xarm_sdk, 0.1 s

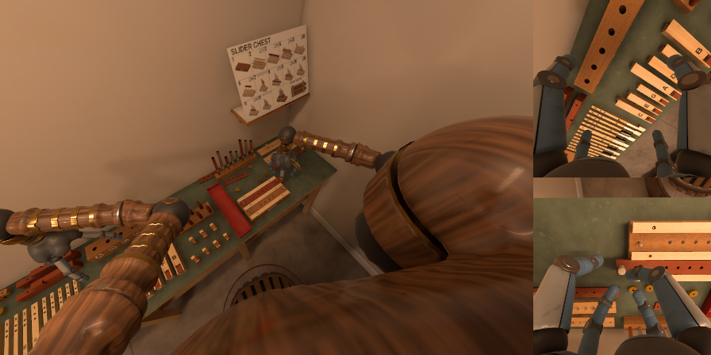R 601 -366 881, 1 0 -100, 54 84 1, 84, tips 0 -59 184, 22 0 179, 0 44 183, -22 0 179. L 536 541 980, 0 0 -100, 0 -100 0, 195, tips 0 110 179, 110 0 179, 0 -110 179, -110 0 179. Base. Head -25 56. Camera 101 -32 1715, 50 -24 -83, -42 -91 0
right.set_servo_cartesian([601.5, -365.7, 881.1, 179.5, 0.3, 147.5])
right.set_gripper_position(365)
right.move_thumb(0.0, -59.4, 184.2)
right.move_index(22.1, -0.3, 178.7)
right.move_middle(-0.2, 44.1, 182.9)
right.move_ring(-22.2, -0.3, 178.7)
left.set_servo_cartesian([536.3, 540.7, 980.4, -180.0, 0.1, 0.0])
left.set_gripper_position(850)
left.move_thumb(0.0, 109.7, 178.8)
left.move_index(109.8, 0.0, 178.8)
left.move_middle(0.0, -109.8, 178.8)
left.move_ring(-109.8, 0.0, 178.8)
base.move(0.0, 0.0, 0.0)
head.move(-25.1, 56.2)

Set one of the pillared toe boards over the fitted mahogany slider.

right.set_gripper_position(531)
right.move_thumb(0.0, -85.1, 182.0)
right.move_index(21.9, -0.3, 178.7)
right.move_middle(-0.2, 63.1, 185.4)
right.move_ring(-21.9, -0.3, 178.7)
left.set_servo_cartesian([536.3, 540.6, 980.4, -180.0, 0.1, 0.0])
head.move(-25.0, 56.2)
